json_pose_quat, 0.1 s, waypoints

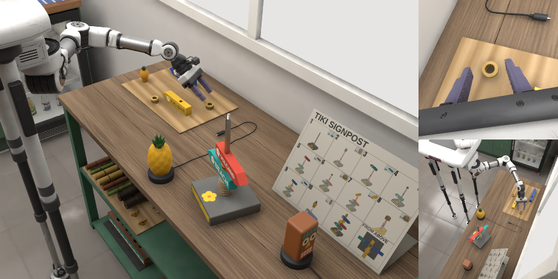R 827 -83 76, 35 -61 -71, -87 -49 0, 55. Base. Camera -100 -1319 1035, 48 63 -61, 80 -60 1
{"arm": {"position": [0.827, -0.083, 0.076], "rotation": [0.189, 0.800, -0.466, 0.328], "gripper": 0.055}, "base": [0.000, 0.000, 0.000]}

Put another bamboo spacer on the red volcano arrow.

{"arm": {"position": [0.831, -0.093, 0.041], "rotation": [0.190, 0.799, -0.468, 0.327]}}
